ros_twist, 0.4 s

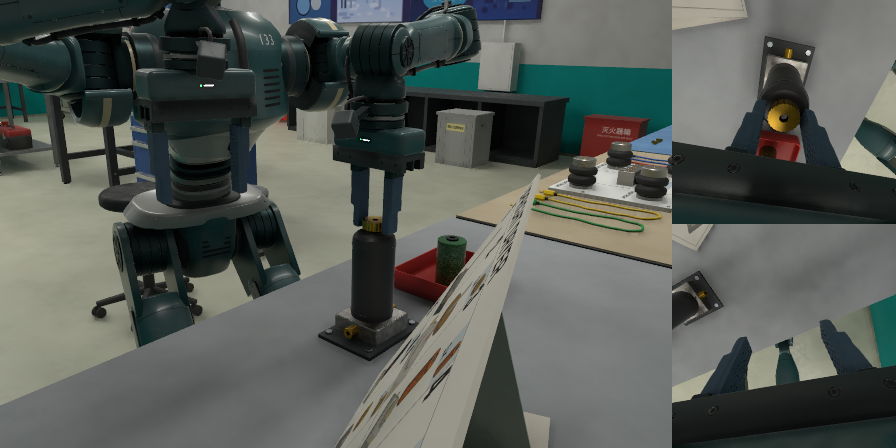R 468 -206 233, 0 -1 -100, 2 -100 1, 74. L 494 13 163, 0 0 -100, -98 -20 0, 38. Base. Camera 1022 -421 381, -78 55 -31, 57 82 1

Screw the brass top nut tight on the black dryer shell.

right_twist: {linear: {x: 0.000, y: 0.000, z: 0.000}, angular: {x: 0.00, y: 0.00, z: 0.00}}
right_gripper: {position: 0.074}
left_twist: {linear: {x: 0.001, y: 0.000, z: 0.000}, angular: {x: 0.00, y: 0.00, z: 0.01}}
left_gripper: {position: 0.027}
cmd_vel: {linear: {x: 0.000, y: 0.000}, angular: {z: 0.000}}
